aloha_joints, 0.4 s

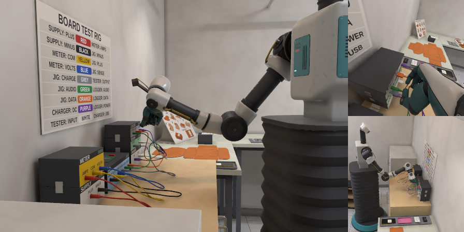R joints 30 12 86 -31 -98 100, 533 -435 1049, 43 -12 -90, -26 -97 0, 4, tips 17 33 106, 18 61 108, 6 43 74, -10 41 66, -21 40 59. Torso joints 449. Base. Camera 501 801 1198, -8 -99 -8, -100 8 -1
[0.515, 0.208, 1.510, -0.545, -1.706, 1.746, 0.04, 0.017, 0.033, 0.106, 0.018, 0.061, 0.108, 0.006, 0.043, 0.074, -0.010, 0.041, 0.066, -0.021, 0.040, 0.059, 0.449, 0.000, 0.000, 0.000]

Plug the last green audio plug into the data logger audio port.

[0.502, 0.212, 1.540, -0.545, -1.712, 1.753, 0.05, 0.017, 0.030, 0.106, 0.018, 0.064, 0.108, 0.006, 0.043, 0.074, -0.010, 0.040, 0.066, -0.021, 0.039, 0.060, 0.449, 0.000, 0.000, 0.000]
